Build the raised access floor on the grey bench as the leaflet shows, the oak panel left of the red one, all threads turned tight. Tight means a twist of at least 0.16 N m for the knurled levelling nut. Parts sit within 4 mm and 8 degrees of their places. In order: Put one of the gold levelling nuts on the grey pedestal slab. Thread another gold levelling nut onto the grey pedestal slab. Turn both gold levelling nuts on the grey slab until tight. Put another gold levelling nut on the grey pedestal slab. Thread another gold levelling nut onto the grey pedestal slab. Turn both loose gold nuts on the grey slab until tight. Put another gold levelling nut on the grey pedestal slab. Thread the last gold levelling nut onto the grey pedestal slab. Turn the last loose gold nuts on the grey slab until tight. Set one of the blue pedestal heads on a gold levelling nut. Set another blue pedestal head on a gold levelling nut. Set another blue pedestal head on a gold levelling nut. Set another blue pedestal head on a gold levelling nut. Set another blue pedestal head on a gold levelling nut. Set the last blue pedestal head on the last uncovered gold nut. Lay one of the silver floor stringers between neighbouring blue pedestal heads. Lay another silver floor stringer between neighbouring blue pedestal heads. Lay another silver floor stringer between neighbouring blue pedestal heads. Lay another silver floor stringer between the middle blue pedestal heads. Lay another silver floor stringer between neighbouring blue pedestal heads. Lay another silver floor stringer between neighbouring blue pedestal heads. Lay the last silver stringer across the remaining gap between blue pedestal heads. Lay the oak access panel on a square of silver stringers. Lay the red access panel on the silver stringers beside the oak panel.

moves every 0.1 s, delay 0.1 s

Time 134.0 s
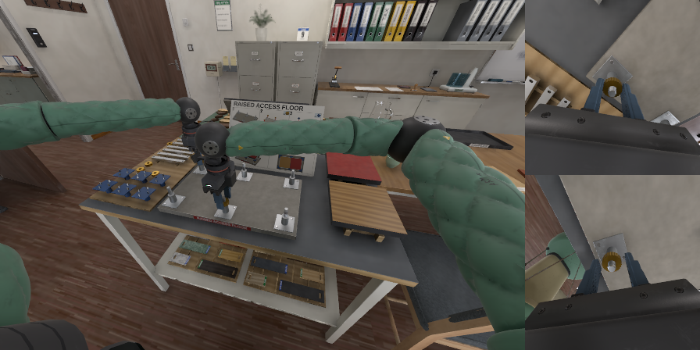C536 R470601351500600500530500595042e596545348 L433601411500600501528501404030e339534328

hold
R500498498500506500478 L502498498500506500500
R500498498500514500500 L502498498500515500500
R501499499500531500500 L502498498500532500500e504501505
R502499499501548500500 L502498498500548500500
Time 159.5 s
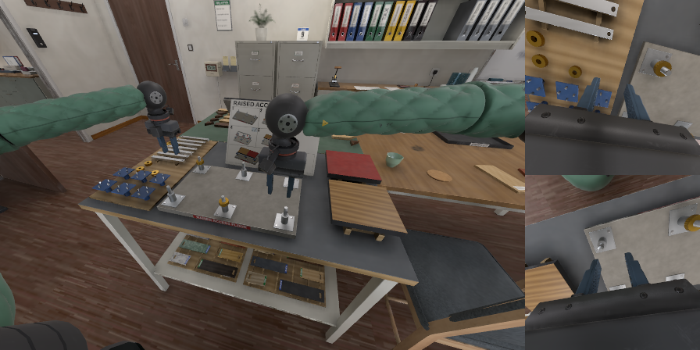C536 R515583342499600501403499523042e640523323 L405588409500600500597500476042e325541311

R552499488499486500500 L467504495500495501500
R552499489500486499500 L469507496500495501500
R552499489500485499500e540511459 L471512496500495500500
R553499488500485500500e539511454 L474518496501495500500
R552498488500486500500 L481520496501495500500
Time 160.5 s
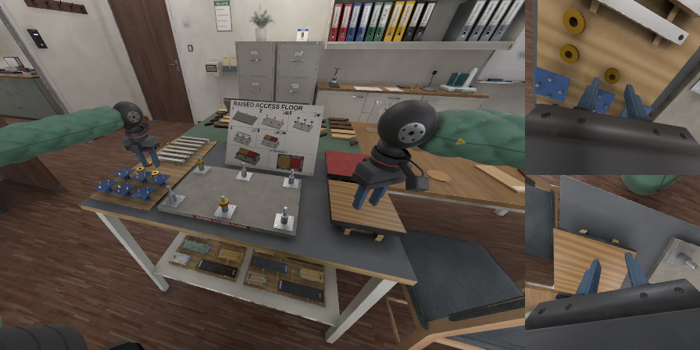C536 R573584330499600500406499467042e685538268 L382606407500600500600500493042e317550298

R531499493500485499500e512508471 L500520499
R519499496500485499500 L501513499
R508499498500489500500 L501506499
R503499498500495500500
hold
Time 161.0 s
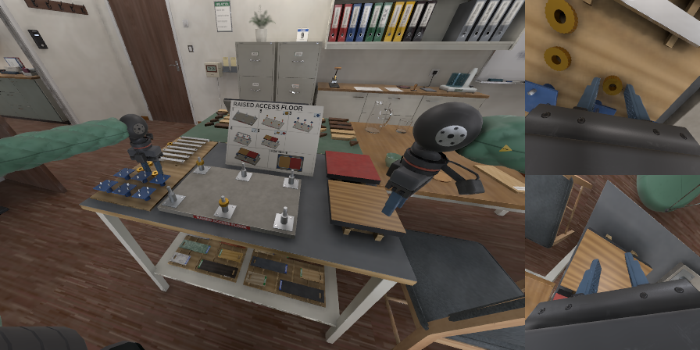C536 R584584328500600500416500446042e689540259 L382614407500600500600500493042e317551298

R501499499
hold
L500498499500500500478
hold
hold
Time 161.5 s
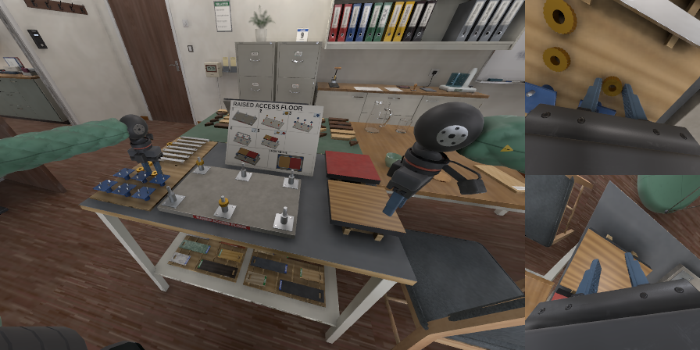C536 R584584328500600500416500445042e689540259 L382614407500600500600500493030e317551298

hold
L501490499
L501477499
L505463497500496500500
L511453494500489501500
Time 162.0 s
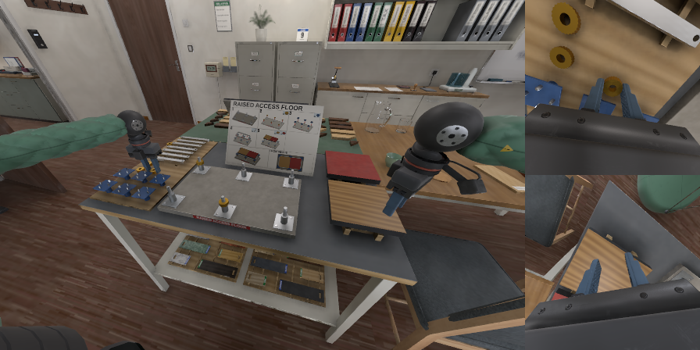C536 R584584328500600500416500445042e689540259 L382608407500600500600500494030e318550298

L522453489500483501500e505487509
L534462482499482500500
L541473478500482500500
L546484476500482500500
L549491476499482500500
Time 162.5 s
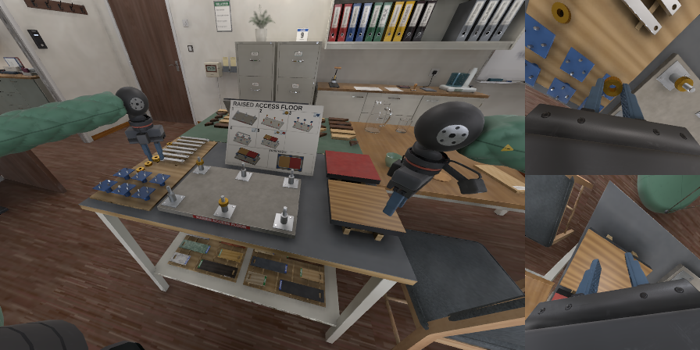C536 R584584328500600500416500445042e689540259 L397590399499600501597500524030e319546300

L550494475499482499500
L550497474500482499500e511491520
L549498475500482500500e513489523
L549498475500482500500e516488526
L551499474500482500500
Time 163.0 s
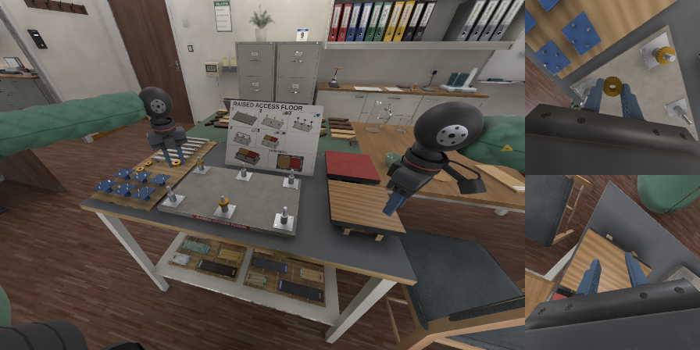C536 R584584328500600500416500445042e689540259 L426588385499600500582500557030e324541311

L550498474500482499500
L549498475499482499500
L550498475499482499500e525485533
L550499474500482500500e527483534
L551498474500482500500e531484536
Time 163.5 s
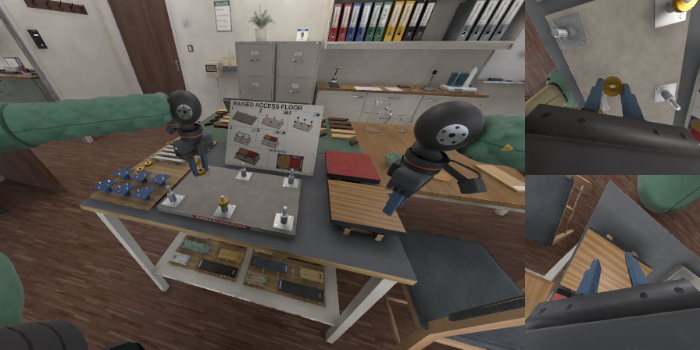C536 R584583328500600500416500445042e689540259 L449588373500600500561500579030e332536322

L551499474500482500500e533486537
L549499475500482499500e536484535
L549498475500482499500
L549498474500481499500
L549499475499482500500
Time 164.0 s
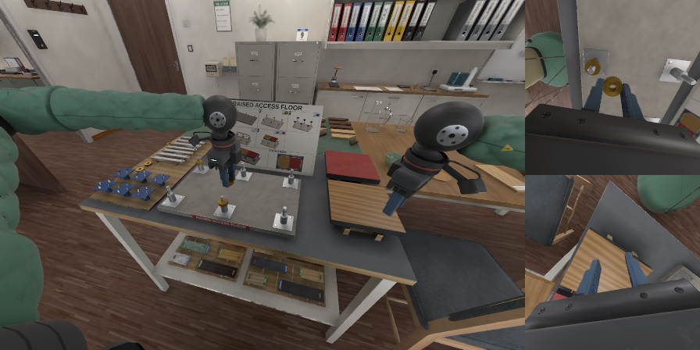C536 R584584328500600500416500445042e689540259 L476588360500600500532500595030e350526340

L550499475499482500500e551483535
L549499475500482499500e552482531
L549499474500482499500e553484529
L549501474500481499500e556487528
L545504477500481500500e554490525
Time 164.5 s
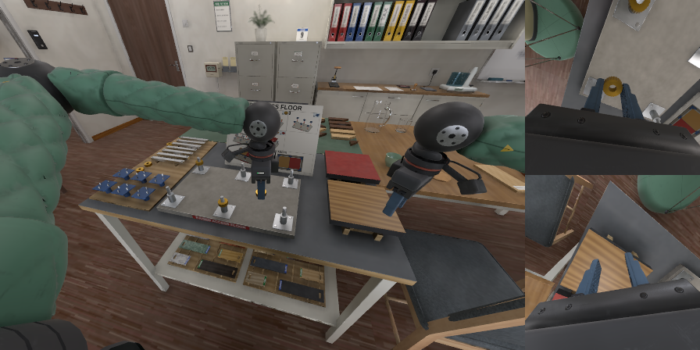C536 R584584328500600500416500445042e688540259 L502589347500600499499501600030e375517357

L538507480500482499500e547493519
L526508486500486499500e534497513
L512506493500493499500e517503508
L502503497
L499501499
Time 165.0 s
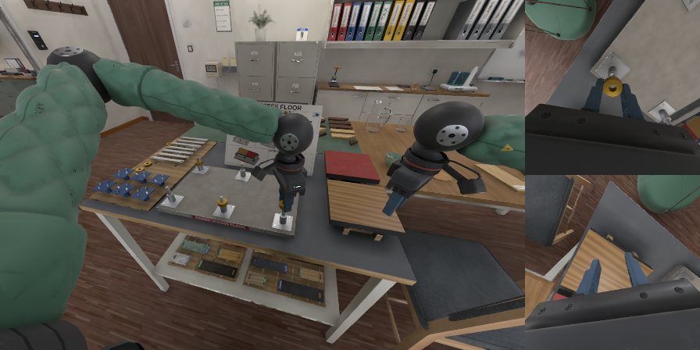C536 R584584328500600500416500445042e688540259 L516592340500600499475501597030e395513365

hold
hold
hold
hold
hold
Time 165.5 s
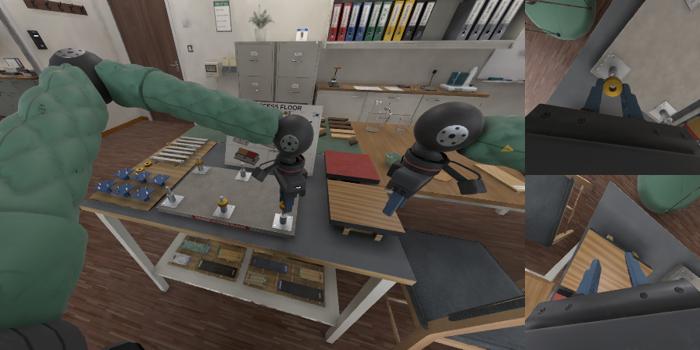C536 R584584328500600500416500445042e688540259 L517593340500600499476501597030e396513365

L497499499
L497499499
hold
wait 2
L499499500
L500500500501500500500
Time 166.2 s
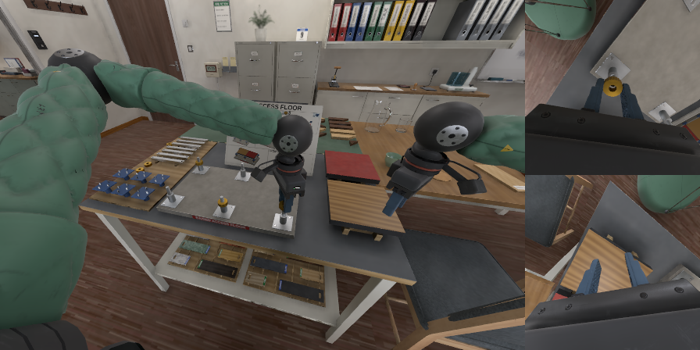C536 R584584328500600500416500445042e688540259 L516593340500600499476501597030e395513365

L500502500
L499504500
L499504499
L499504499
L499504499
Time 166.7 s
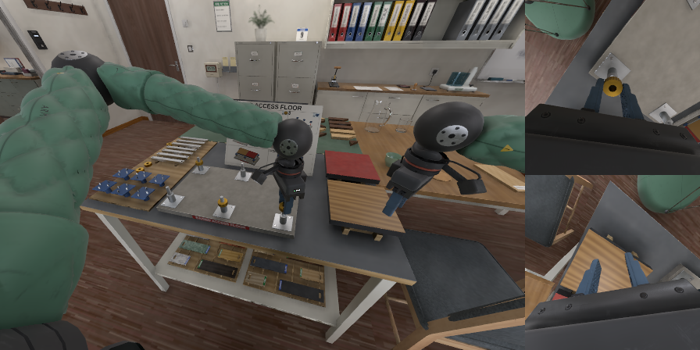C536 R584584328500600500416500445042e688540259 L516595340500600500476500597030e396514366

L499505499
L499504499
L499504499
L499504499
L499505499
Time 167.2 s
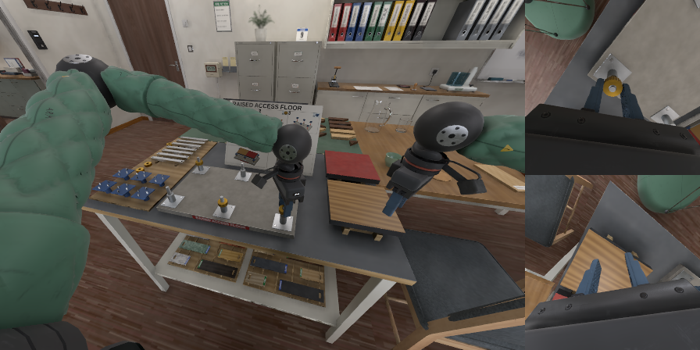C536 R584584328500600500416500445042e688540259 L516598340500600500476500597030e397516366

L499505499
L499504499
L499503499
hold
L499500499
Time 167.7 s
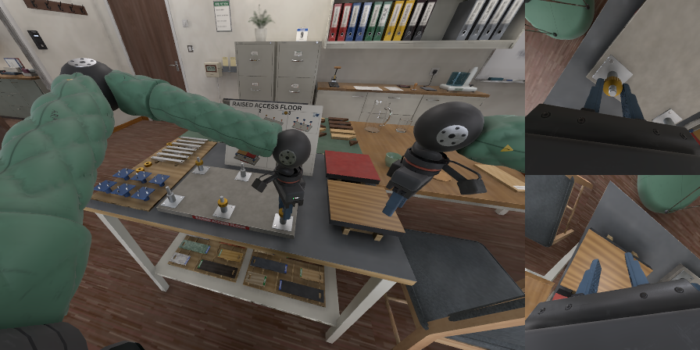C536 R584584328500600500416500445042e688540259 L517601340500600500476500597030e397518367

hold
hold
L499499499
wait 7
L499499499500500500513
hold
hold
hold
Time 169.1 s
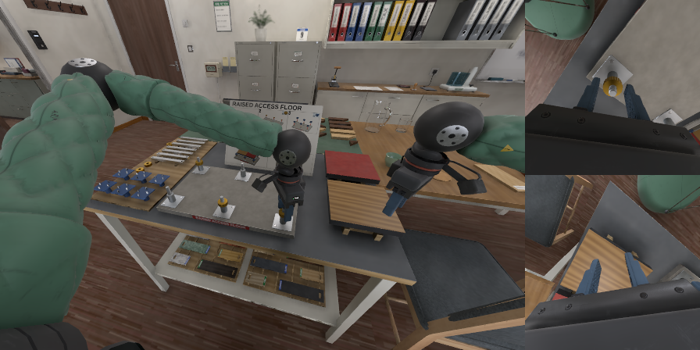C536 R584584328500600500416500445042e688540259 L517601340500600500476500597043e397518367

L499496499
L499484499
R498498499500498500500 L495474501500499500500
R493499500500491500500 L480473509500494500500
R488499501500484500500 L464478516500489500500e457497481
R483499502500480499500 L453485521500487500500e448502476
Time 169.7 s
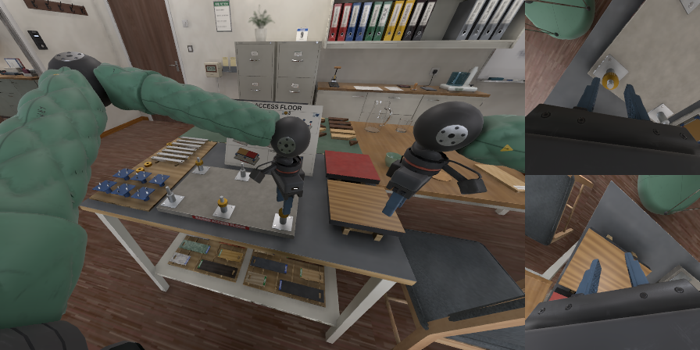C536 R583584328499600500419500441042e687540260 L513593341500600500472500596043e391515364

R480500502500480499500 L450492522500486500500e449509475
R480501502500480500500 L450496523500486500500e448512473
R482500503500481501500 L451498523500487500500e453513472
R482500502500481500500 L452499522500487501500e455514472
R481500502500480500500 L450498523500486501500e456516470
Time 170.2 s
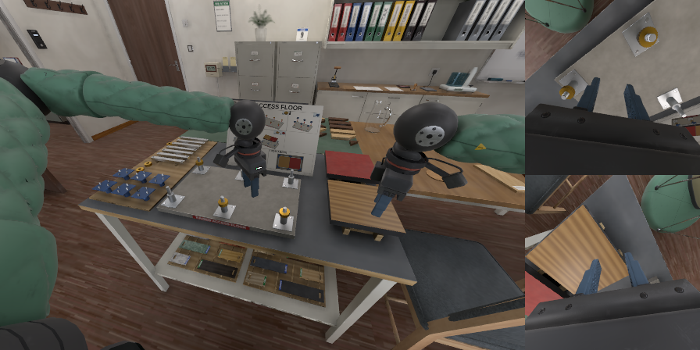C536 R574584330500600500445500416042e685540270 L489589353501600500450500586043e364518349

R480500502500480500500 L450498523500486500500e459517469
R481500502500481500500 L451499522500487500500e464517470
R481500502501480500500 L450499523501487501500e465516469
R482500502501480500500 L451499522501487501500e471516471
R482500502500480500500 L451499522500487501500e473517472
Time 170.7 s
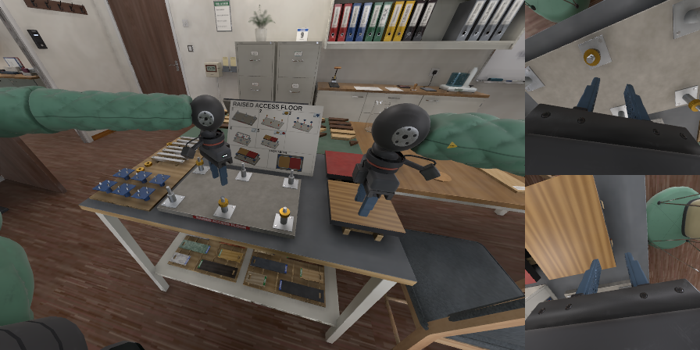C536 R565585331500600500479500402042e679539281 L463589366501600500430501571043e342526331

R482500503500480500500 L451498523500487500500e476515472
R482500503500481500500 L452498522500487500500
R482500502500481500500 L452498523501486501500
R483500502500480500500 L452499522500486501500
R483500502500480500500 L453499522500487501500
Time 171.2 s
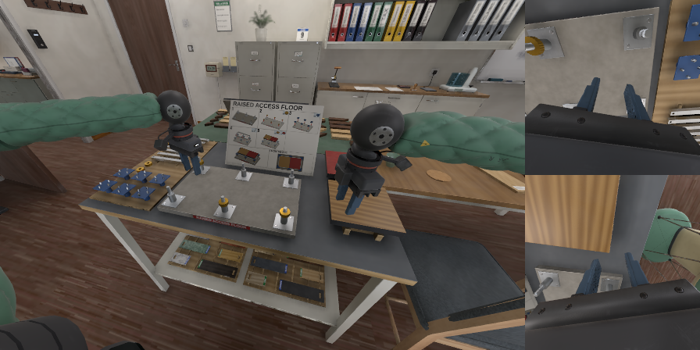C536 R555586333500600500516500401042e673540292 L436589379500600500414501552043e327535314

R483500502500481501500e487501519 L453498522501487501500e490508482
R482500501500481501500 L453497522501487501500
R483500501500480500500 L452497522501487500500
R483501502500480500500 L452499522500487500500
R482501502500481500500 L452499523500487501500
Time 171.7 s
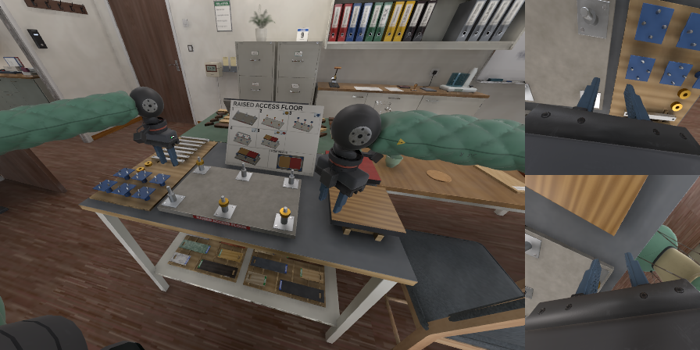C536 R545586335500600500551500414042e666540302 L410589391501600500404501530043e320541303

R482501502500481500500 L452498523500486501500
R482500502500480500500 L452498522501486501500
R483500502500480500500e484502517 L453499522501487501500e498500498
R483501502500481501500 L453502522500487500500e500499500
R483501502501481501500 L454505522501487500500e501500502
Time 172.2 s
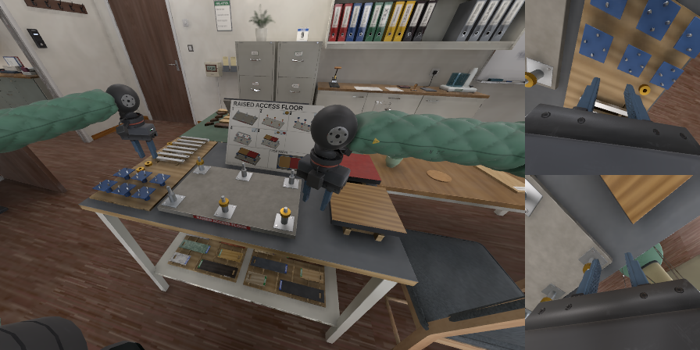C536 R536587336500600500578500438042e658541312 L384589403500600499400500505043e318545297

R483502502501480500500 L455513521501487501500e501502503
R482502502500480500500 L460519518500487501500e502502505
R482502502500481500500 L472524513500486501500e503500507
R482503501500481500500 L485525507501488501500
R484503501500480500500 L496524502501493501500
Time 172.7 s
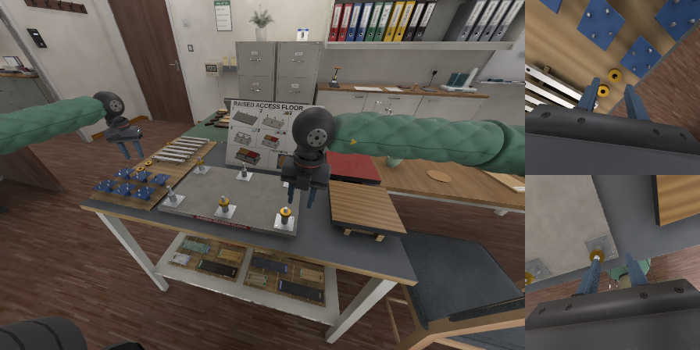C536 R525589338500600500596500473042e648543321 L362600414500600499402500478043e318546296

R484504501500480500500 L500524499
R487505502500480500500 L502523499
R491506501500481501500 L501520499
R495504499500481501500 L501515499
R498502498500482500500 L501508498
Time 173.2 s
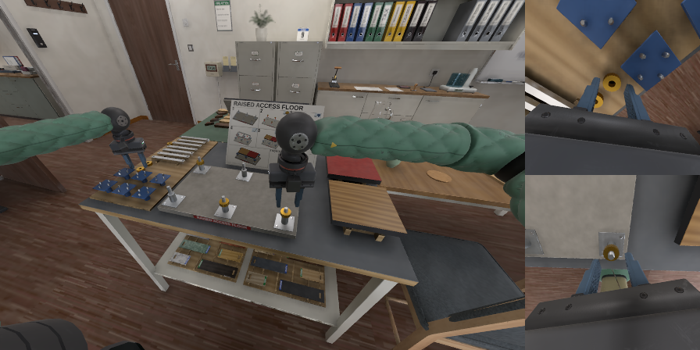C536 R518592339500600500600500505042e643546326 L361612415500600499403500474043e318548296

R500500499501490500500 L501502498
R501499499
R501499499500500500500 L501498499
hold
hold
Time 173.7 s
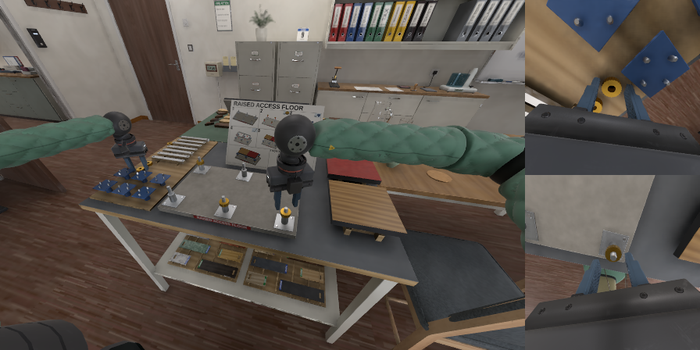C536 R518593339500600500598500522042e642548326 L361614414500600500403500474043e318549296

hold
L502497499
hold
L502497498
hold
L501498499
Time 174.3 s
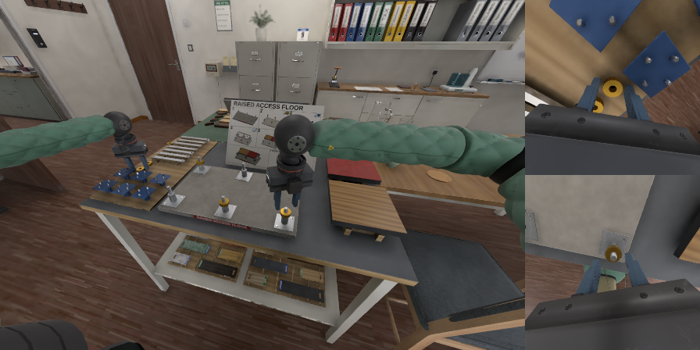C536 R518593339500600500598500522042e642548326 L362614414500600500403500474043e318549296

hold
L501498499500500500478
hold
hold
L500498499
hold
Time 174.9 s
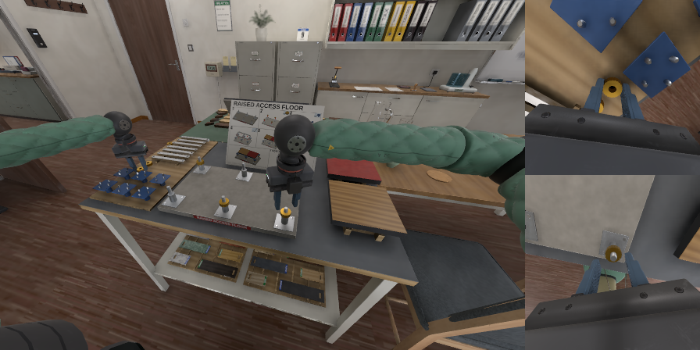C536 R518593339500600500598500522042e642548326 L362614414500600500403500474030e318549296

hold
R501499499500497500500 L501490499
R501499499500493500500e500501501 L501477499
R501500498500491500500 L506462498500497500500
R501500498500491500500 L513452497500491500500
R501501498501490500500 L526453496500486500500
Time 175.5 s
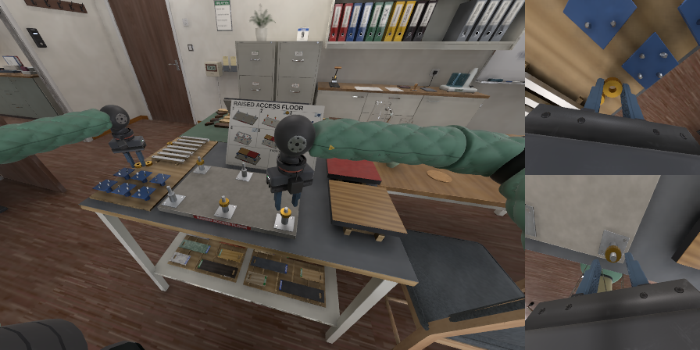C536 R518593339500600500596500530042e643548326 L363606414500600500404500473030e318548296

R502502499501490500500 L539463494500485500500e508486516
R502503499500490500500 L549474493500485500500e510485520
R501502499500490500500 L555482493500484500500e512486523
R501502499500490501500 L556491492500484500500e513487524
R500502499500490500500 L557495492500484500500
